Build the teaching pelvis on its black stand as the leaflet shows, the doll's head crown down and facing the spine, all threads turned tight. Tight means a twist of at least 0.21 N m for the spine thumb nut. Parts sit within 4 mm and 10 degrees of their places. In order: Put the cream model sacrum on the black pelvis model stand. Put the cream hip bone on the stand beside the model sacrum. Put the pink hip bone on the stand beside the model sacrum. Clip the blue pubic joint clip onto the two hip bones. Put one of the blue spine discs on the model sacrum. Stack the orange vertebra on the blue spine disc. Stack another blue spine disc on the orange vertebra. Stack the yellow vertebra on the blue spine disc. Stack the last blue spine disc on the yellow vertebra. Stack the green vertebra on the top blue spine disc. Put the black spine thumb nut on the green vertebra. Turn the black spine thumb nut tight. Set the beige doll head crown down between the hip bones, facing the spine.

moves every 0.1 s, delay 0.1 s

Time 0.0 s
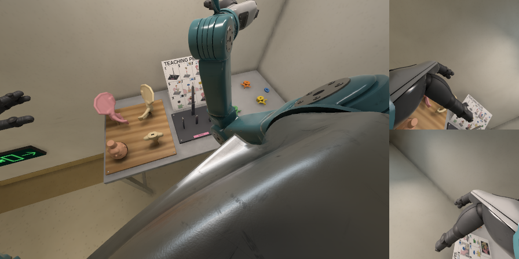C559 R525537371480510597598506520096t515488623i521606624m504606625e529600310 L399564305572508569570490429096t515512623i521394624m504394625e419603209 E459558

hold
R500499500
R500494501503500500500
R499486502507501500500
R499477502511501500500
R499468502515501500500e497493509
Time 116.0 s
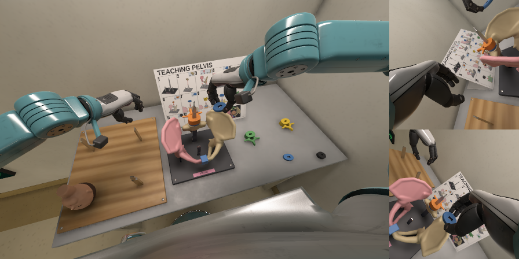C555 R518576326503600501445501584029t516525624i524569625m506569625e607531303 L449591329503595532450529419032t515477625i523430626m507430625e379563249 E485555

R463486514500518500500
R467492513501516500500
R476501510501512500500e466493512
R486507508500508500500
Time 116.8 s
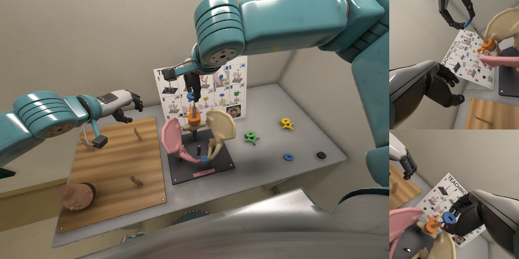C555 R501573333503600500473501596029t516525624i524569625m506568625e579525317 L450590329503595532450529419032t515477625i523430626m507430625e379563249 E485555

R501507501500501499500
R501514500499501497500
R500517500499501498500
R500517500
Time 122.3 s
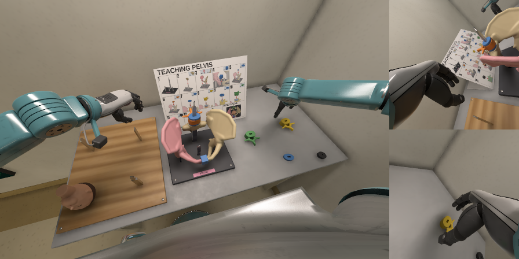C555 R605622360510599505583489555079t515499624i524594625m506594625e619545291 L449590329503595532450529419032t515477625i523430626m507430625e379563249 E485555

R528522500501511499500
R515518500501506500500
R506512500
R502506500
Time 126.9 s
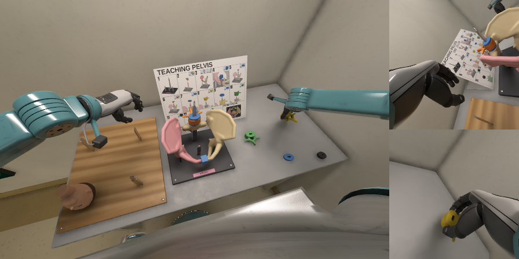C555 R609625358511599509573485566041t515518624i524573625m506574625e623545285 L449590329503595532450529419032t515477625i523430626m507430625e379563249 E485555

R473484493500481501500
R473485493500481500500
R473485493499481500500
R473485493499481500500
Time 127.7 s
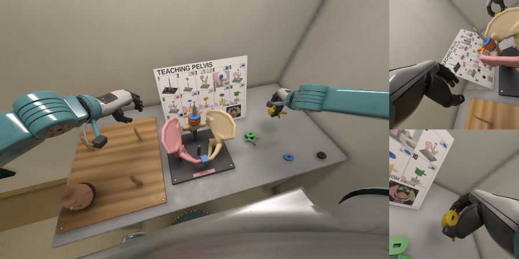C555 R585611352505599513526486596041t515518624i524573625m506574625e628542276 L449590329503595532450529419032t515477625i523430626m507430625e379563249 E485555

R472484494500481501500
R472484494500481501500
R472485493500481500500
R473485493500481500500
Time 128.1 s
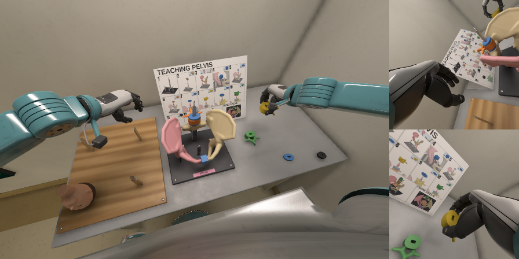C555 R573604349501599513498487599041t515518624i524573625m506574625e629541274 L449590329503595532450529419032t515477625i523430626m507430625e379563249 E485555

R472485493500481500500
R472484493500481500500
R472485493499480500500
R473485494499480500500
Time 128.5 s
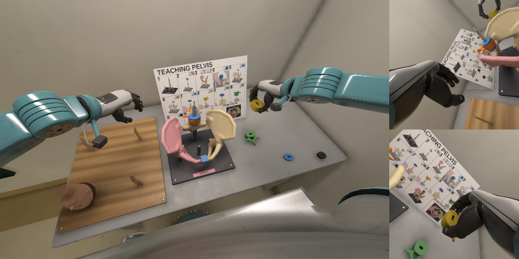C555 R561598346498599513470487595041t515518624i524573625m506574625e628540275 L449590329503595532450529419032t515477625i523430626m507430625e379563249 E485555

R473485494500481500500e496494511
R472484493500481500500
R472484493500481500500
R472486493500481500500
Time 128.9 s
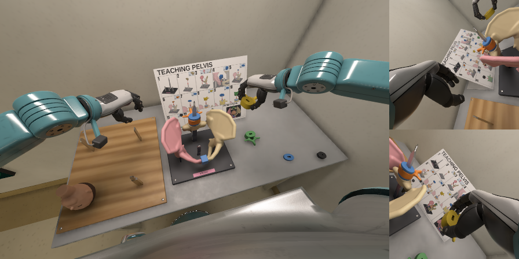C555 R549591344495599512444487582041t515518624i524573625m506574625e626538280 L449590329503595532450529419032t515477625i523430626m507430625e379563249 E485555

R473485494500481500500
R473485494500481500500
R472485493500481500500
R472485493500481500500
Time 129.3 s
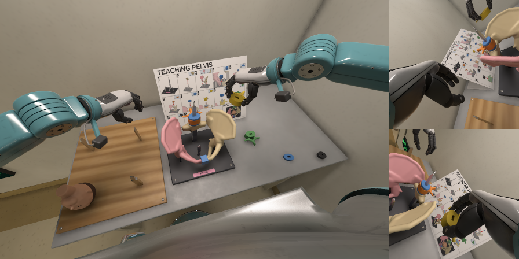C555 R538586341493599510426488566041t515518624i524573625m506574625e623536286 L449590329503595532450529419032t515477625i523430626m507430625e379563249 E485555

R473486494499481500500
R473486494500481500500
R472486493500481500500
R472486493500481500500e479492521
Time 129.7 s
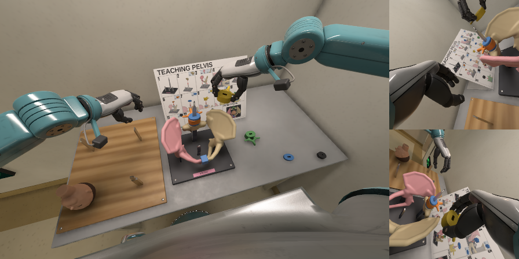C555 R525579338490599507409488539041t515518624i524573625m506574625e616534294 L449590329503595532450529419032t515477625i523430626m507430625e379563249 E485555

R473486494500481500500e480492519
R473487494500481500500e476493520
R473487494500480500500
R474488494500481500500
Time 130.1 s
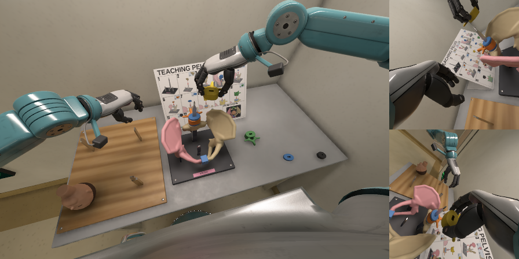C555 R513573335489599504401488512041t515518624i524573625m506574625e607531303 L449590329503595533450529419032t515477625i523430626m507430625e379563249 E485555

R476490494500482500500
R479494495501483500500
R486501497501487500500
R494508500500491500500
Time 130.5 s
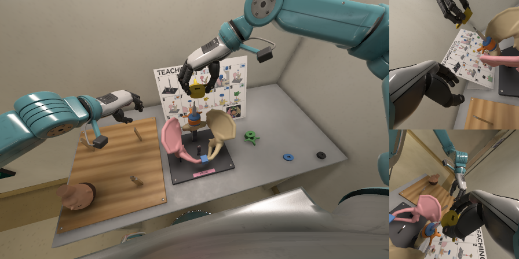C555 R504569333488599501401488487041t515518624i524573625m506574625e596531311 L449591329503595532450529419032t515477625i523430626m507430625e379563249 E485555

R499507500
hold
R500500500500500500500
hold
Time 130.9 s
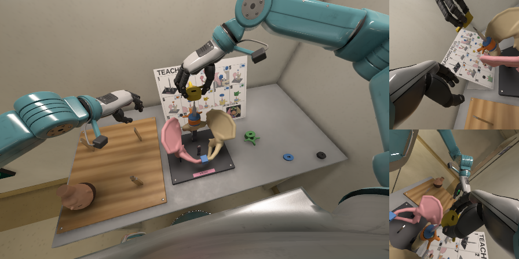C555 R501571333488599500404488476041t515518624i524573625m506574625e594533312 L449591329503595532450529419032t515477625i523430626m507430625e379563249 E485555

hold
R501507500499499499500
R502513500
R501516500
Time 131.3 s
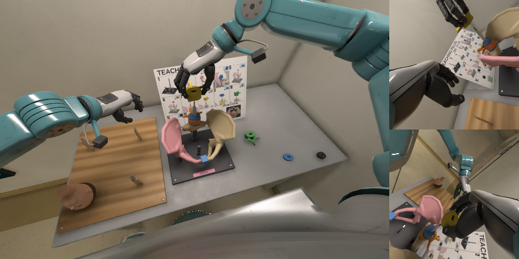C555 R501572333489599500404489476041t515518624i524573625m506574625e593533313 L449591329503595532450529419032t515477625i523430626m507430625e379563249 E485555

R501516500
R500516500
R500517500t500514497i500494499m500493498e499504501
R500521500e499505501
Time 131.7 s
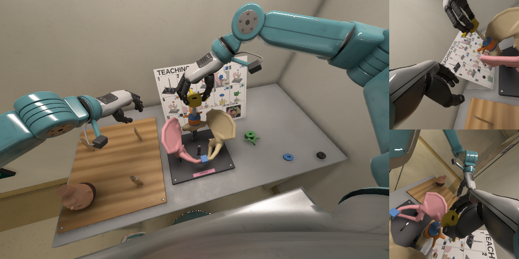C555 R501579333489599499404489475041t515518624i524573625m506574625e594536313 L449591329503595532450529419032t515477625i523430626m507430625e379563249 E485555

R500523501500500500500
R500524500
R500523500
R500518500
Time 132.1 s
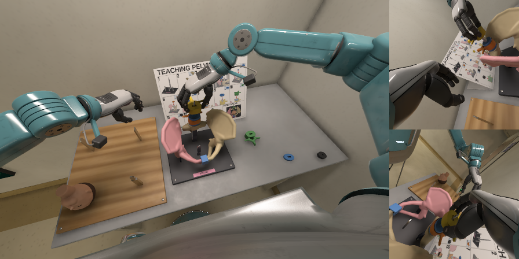C555 R501587333489599499404489475040t515518624i524573625m506574625e594539313 L449590329503595532450529419032t515477625i523430626m507430625e379563249 E485555

R500512500
hold
R500502500
hold
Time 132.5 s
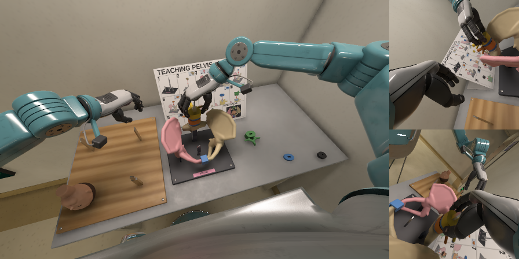C555 R501594333489599499404489475040t515518624i524573625m506574625e593542313 L449590329503595532450529419032t515477625i523430626m507430625e379563249 E485555

hold
Rt501510499i499496500m500494499
Rt500503500i500499500m500498500
Rt500499500i500501500m500501500
Rt500499500
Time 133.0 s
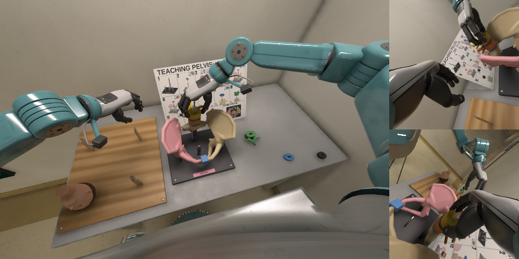C555 R501594333489599499404489475041t515518624i524573625m506574625e593542313 L449590329503595532450529419032t515477625i523430626m507430625e379563249 E485555

Rt500499500i500502500m500502500
Rt500498500i500503500m500503500
Rt500495500i500506500m500506500
Rt500492500i500509500m500508500
Rt500494500m500507500
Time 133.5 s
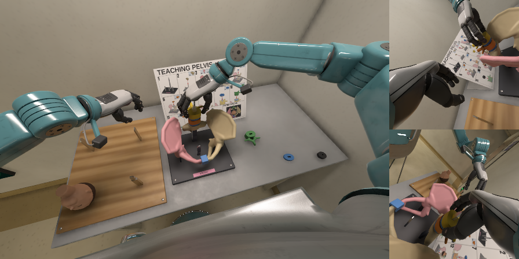C555 R501594333489599499404489475051t515513624i525579625m506579625e593542313 L449590329503595532450529419032t515477625i523430626m507430625e379563249 E485555

Ri499504500
hold
hold
R501498500
R501492500
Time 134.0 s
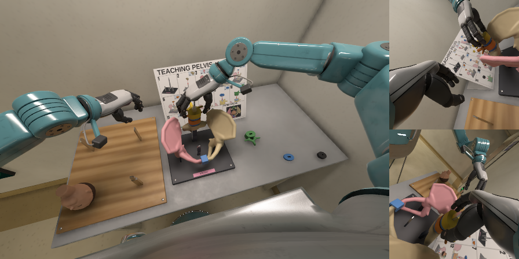C555 R501594333489599499404489475061t514509624i524584625m506585625e593542313 L449590329503595532450529419032t515477625i523430626m507430625e379563249 E485555

R502483501
R502471501502501500500e504484498
R503461502505503501500e507478496
R509458505508505501500
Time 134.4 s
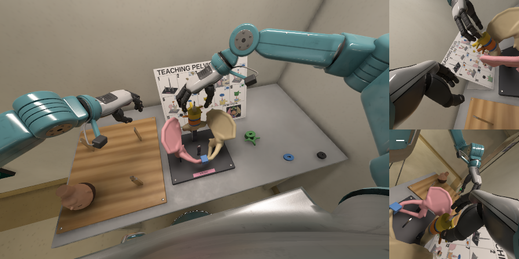C555 R502585333489599501403489476061t514509624i524584625m506585625e594539312 L449590329503595532450529419032t515477625i523430626m507430625e379563249 E485555

R518461510511507501500
R529473517512508501500
R537486523511507501500
R537495524510506501500
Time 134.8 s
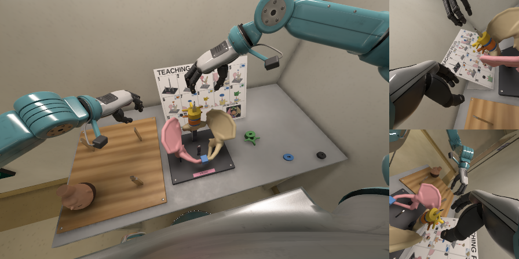C555 R512571340488598518402491485061t515509624i524584625m506585625e603532307 L449591329503595532450529419032t515477625i523430626m507430625e379563249 E485555

R533499520508505500500
R524500512506504500500
R515500504505503500500e510498490
R506500500
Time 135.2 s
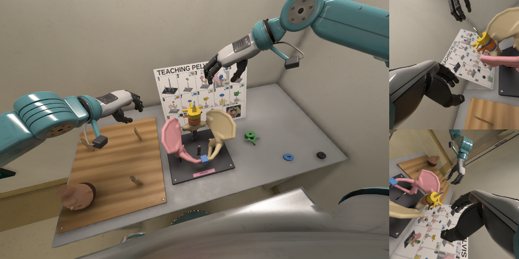C555 R524570347489595530401492491061t515509624i524584625m506585625e611533300 L449591329503595532450529419032t515477625i523430626m507430625e379563249 E485555

hold
R500500501
hold
Ri500501500
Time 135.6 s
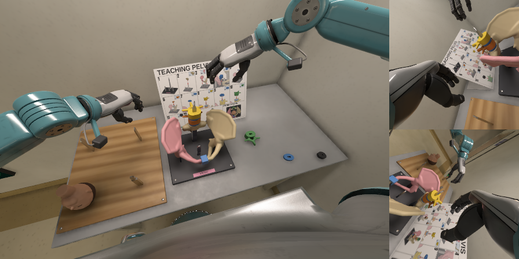C555 R525570347490594531401492491061t515509624i524584625m506585625e613533298 L449590329503595532450529419032t515477625i523430626m507430625e379563249 E485555

Rt500498501i499504501m500495499
Rt501491501i497511501m499479490
Rt501485500i494515500m499465472
Rt501483498i494516498m500467457
Rt500488497i495510497m502480465
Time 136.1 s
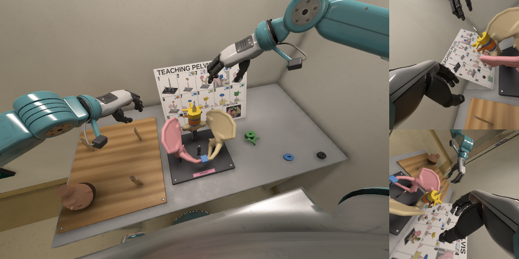C555 R525570347490594531401492491064t515500625i521596626m504563614e613533298 L449590329503595532450529419032t515477625i523430626m507430625e379563249 E485555

hold
Rt500497499m500498493
Rm500500495
hold
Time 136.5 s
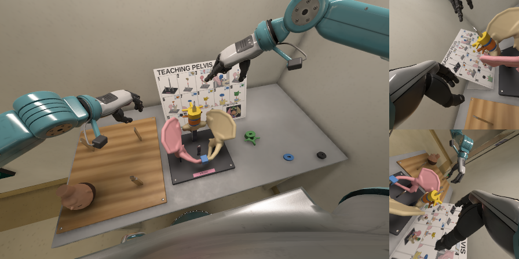C555 R525570347490594531401492491069t515488623i516602625m506543579e613533298 L449590329503595532450529419032t515477625i523430626m507430625e379563249 E485555

hold
Rm500500499
hold
R502502499500499500500t500510501i500497500
R508506497498496499500t500515501i500491500
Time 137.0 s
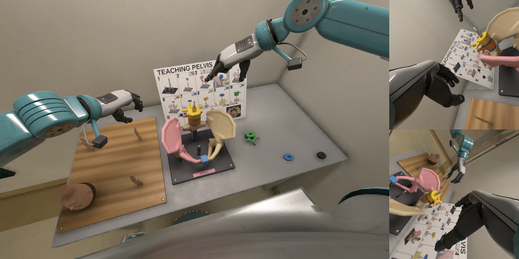C555 R525570347490594531401492491070t515488623i516601625m506544575e613533298 L449590329503595532450529419032t515477625i523430626m507430625e379563249 E485555

R516512494497492499500t500515499i500490500
R524519491495488499500t500513493
R529524489494485498500t500514484i499492490
R531526488494483497500t500511485i499489484
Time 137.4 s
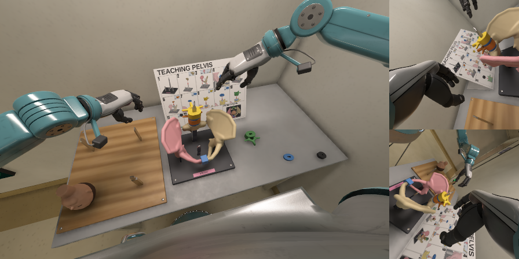C555 R533576343487596524403493478044t516507620i516590625m506544575e616535295 L449590329503595532450529419032t515477625i523430626m507430625e379563249 E485555

R532527488494482496500t500504491i501490483
R532527487493482496500t499500498i500498496
R532527487494483496500t500504498i500500503m500500499
R532527487494483495500t500502498i500499498m500500499
